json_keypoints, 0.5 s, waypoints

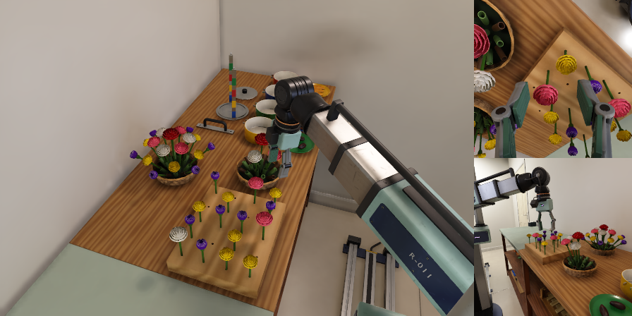R 464 465 150, -1 8 -100, -77 -64 -4, 55. Camera -258 335 773, 73 25 -64, 33 -94 1
{"arm": {"points": [465.7, 455.2, 270.0, 493.1, 489.3, 152.0, 435.3, 440.9, 148.8]}}

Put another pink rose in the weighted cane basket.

{"arm": {"points": [334.0, 459.9, 247.6, 366.0, 479.7, 127.6, 301.3, 441.0, 127.7]}}
